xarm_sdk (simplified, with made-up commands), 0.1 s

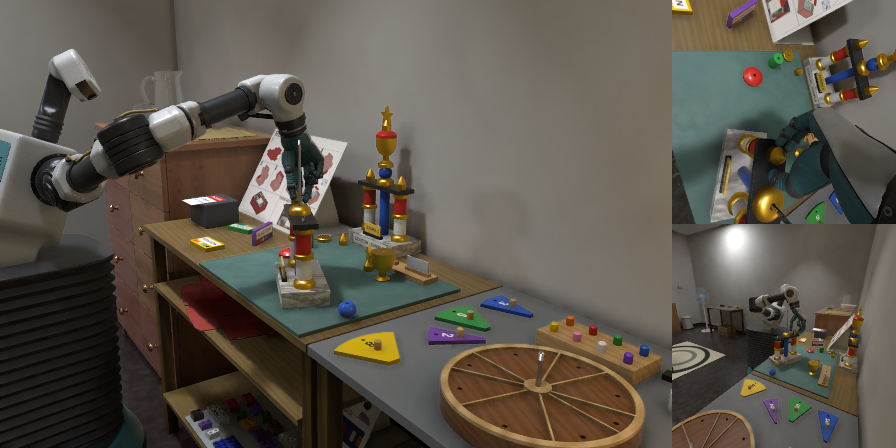R 430 -590 925, -24 -29 -93, 85 40 -35, 31, tips 15 23 124, 23 69 125, 6 70 125, -10 41 63, -22 39 57. Base. Camera -404 -1550 1210, 68 69 -27, 71 -70 0
arm.set_servo_cartesian([429.9, -589.8, 924.5, -159.5, 8.4, 118.5])
arm.set_gripper_position(275)
arm.move_thumb(14.8, 23.4, 124.2)
arm.move_index(23.2, 69.0, 125.5)
arm.move_middle(6.0, 70.0, 124.8)
arm.move_ring(-9.9, 40.6, 62.9)
arm.move_little(-21.6, 39.0, 57.1)
base.move(0.0, 0.0, 0.0)

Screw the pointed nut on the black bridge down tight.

arm.set_servo_cartesian([430.0, -589.1, 923.8, -159.5, 8.3, 145.2])
arm.set_gripper_position(273)
arm.move_thumb(15.0, 23.3, 124.0)
arm.move_index(23.3, 69.6, 125.7)
arm.move_middle(6.0, 70.1, 124.8)
arm.move_ring(-9.9, 40.6, 64.1)
arm.move_little(-20.6, 39.0, 58.9)
